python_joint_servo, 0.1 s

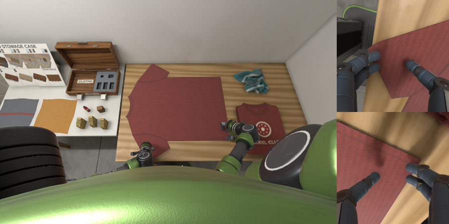R joints 43 -14 90 42 -68 93, 333 -367 37, 0 0 -100, -87 -50 0, 44, tips 0 -31 145, 12 30 147, -12 30 147. L joints -64 -34 102 -44 -63 -88, 207 119 39, 0 0 -100, 99 17 0, 44, tips 0 31 145, 12 -30 147, -12 -30 147. Torso joints 816. Base. Head 0 68. Camera 88 0 997, 38 0 -93, 0 -100 0
right.servo_j([0.759, -0.253, 1.562, 0.727, -1.184, 1.620])
right.gripper.move(0.044)
right.move_thumb(0.000, -0.031, 0.145)
right.move_index(0.012, 0.030, 0.147)
right.move_middle(-0.012, 0.030, 0.147)
left.servo_j([-1.110, -0.585, 1.775, -0.764, -1.100, -1.535])
left.gripper.move(0.044)
left.move_thumb(0.000, 0.031, 0.145)
left.move_index(0.012, -0.030, 0.147)
left.move_middle(-0.012, -0.030, 0.147)
torso.move(0.816)
base.move(0.000, 0.000, 0.000)
head.move(-0.002, 1.185)

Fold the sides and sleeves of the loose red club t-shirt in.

right.servo_j([0.759, -0.239, 1.509, 0.739, -1.154, 1.591])
right.gripper.move(0.045)
right.move_thumb(0.000, -0.032, 0.145)
right.move_index(0.012, 0.031, 0.147)
right.move_middle(-0.012, 0.031, 0.147)
left.servo_j([-1.105, -0.564, 1.721, -0.777, -1.073, -1.513])
left.gripper.move(0.045)
left.move_index(0.012, -0.031, 0.147)
left.move_middle(-0.012, -0.031, 0.147)
